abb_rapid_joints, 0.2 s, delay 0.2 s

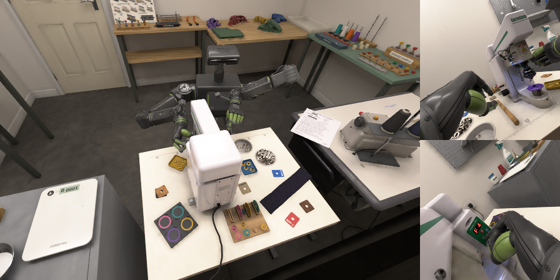R joints 77 50 -50 115 28 -70 137, 599 -187 899, 74 64 -18, 65 -76 0, 0, tips 21 44 80, 18 46 124, 6 44 74, -10 40 66, -22 39 60. L joints 141 25 -112 135 37 -79 130, 446 0 865, 70 -29 -65, -69 -4 -73, 4, tips 15 -33 125, 15 -61 126, 6 -43 74, -10 -41 66, -21 -39 60. Torso joints 53. Base. Camera 1119 -178 1515, -67 9 -73, 9 100 4
T_ROB_R: MoveAbsJ [76.6,49.7,-50.4,115.2,28.0,-69.5,137.0], vmax, fine, tool0;
T_ROB_R: g_MoveTo 0.0;
T_ROB_R: Set_thumb [21.0,44.1,80.2];
T_ROB_R: Set_index [17.6,46.1,123.9];
T_ROB_R: Set_middle [6.0,43.6,74.5];
T_ROB_R: Set_ring [-10.1,40.3,66.3];
T_ROB_R: Set_little [-22.4,38.6,59.6];
T_ROB_L: MoveAbsJ [140.8,24.7,-112.0,135.1,36.9,-78.7,129.7], vmax, fine, tool0;
T_ROB_L: g_MoveTo 4.1;
T_ROB_L: Set_thumb [15.4,-33.0,124.7];
T_ROB_L: Set_index [15.5,-61.0,125.6];
T_ROB_L: Set_middle [6.5,-43.2,74.4];
T_ROB_L: Set_ring [-9.7,-40.5,65.8];
T_ROB_L: Set_little [-21.4,-38.7,60.0];
Set_torso [52.6];
Set_base [0.0,0.0,0.0];

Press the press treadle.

T_ROB_R: MoveAbsJ [75.4,53.9,-48.7,117.8,31.3,-67.9,135.9], vmax, fine, tool0;
T_ROB_R: Set_thumb [20.5,44.3,80.4];
T_ROB_R: Set_index [17.3,48.2,124.2];
T_ROB_R: Set_middle [6.1,43.3,75.3];
T_ROB_R: Set_little [-22.4,38.6,59.5];
T_ROB_L: Set_thumb [15.2,-33.0,124.7];
T_ROB_L: Set_index [15.3,-60.3,124.9];
T_ROB_L: Set_middle [6.4,-43.2,74.5];
T_ROB_L: Set_little [-21.2,-38.6,60.1];
Set_base [0.1,0.1,0.0];
